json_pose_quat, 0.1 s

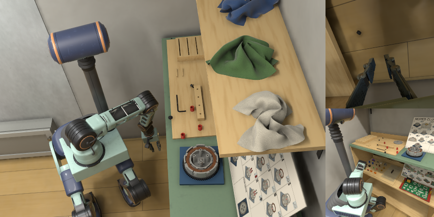R -190 379 113, 1 12 -99, -34 -93 -11, 29. Base. Camera 1091 17 2109, -60 21 -77, 43 90 -9
{"arm": {"position": [-0.190, 0.379, 0.113], "rotation": [0.059, -0.983, 0.173, 0.007], "gripper": 0.029}, "base": [0.000, 0.000, 0.000]}

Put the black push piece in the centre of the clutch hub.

{"arm": {"position": [-0.177, 0.384, 0.111], "rotation": [0.059, -0.998, 0.016, -0.006]}}
